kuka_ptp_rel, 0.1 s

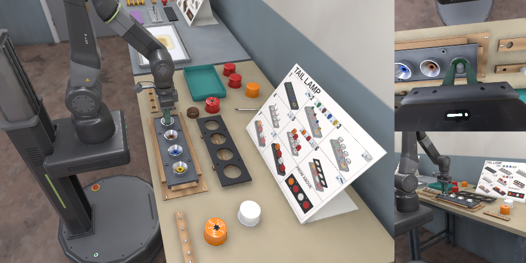R joints 1 18 123 0 40 -1, 332 -72 59, 0 0 -100, 1 100 0, 24. Torso joints 446. Base. Camera 236 -892 760, 18 70 -69, 97 -25 0

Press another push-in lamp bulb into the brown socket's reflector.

PTP_REL {A1 -1.02, A2 -1.82, A3 -0.90, A4 -0.01, A5 2.73, A6 1.02}
